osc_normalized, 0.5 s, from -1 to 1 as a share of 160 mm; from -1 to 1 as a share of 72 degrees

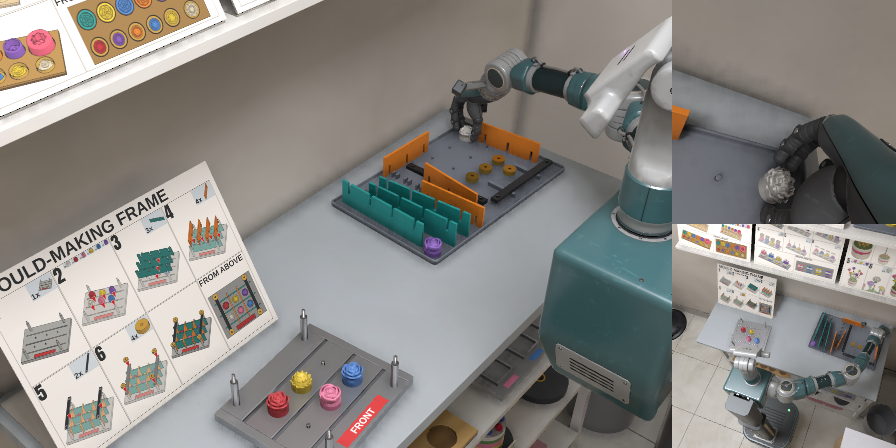R 664 -560 25, -1 -1 -100, 92 -40 0, 42, tips 15 18 124, 24 75 125, 6 75 125, -10 41 66, -21 39 59. Base. Camera -220 868 1034, 53 -59 -61, -75 -66 -1

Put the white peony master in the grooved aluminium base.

[0.000, 0.000, 0.000, 0.000, 0.000, 0.000, 0.39, 0.000, 0.042, 0.000, 0.000, -0.045, 0.000, 0.000, -0.038, 0.000, 0.000, 0.000, 0.000, 0.000, 0.000, 0.000, 0.000, 0.000, 0.000]
